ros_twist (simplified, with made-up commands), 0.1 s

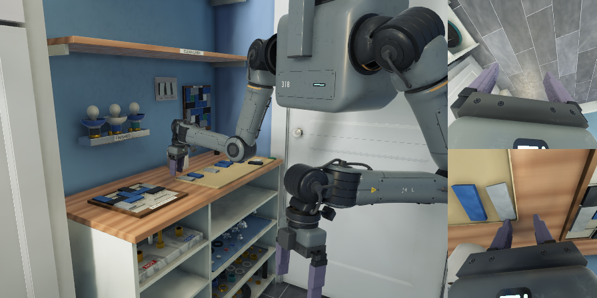R 216 -698 54, 9 -12 -99, 80 60 0, 45. L 267 218 55, 9 5 -100, 2 100 5, 94. Base. Camera 677 685 465, -45 -87 -21, -89 46 0

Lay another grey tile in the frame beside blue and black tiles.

right_twist: {linear: {x: -0.091, y: -0.027, z: 0.003}, angular: {x: 0.00, y: 0.00, z: 0.00}}
right_gripper: {position: 0.045}
left_twist: {linear: {x: 0.000, y: 0.000, z: 0.000}, angular: {x: 0.00, y: 0.00, z: 0.00}}
left_gripper: {position: 0.094}
cmd_vel: {linear: {x: 0.000, y: 0.000}, angular: {z: 0.00}}
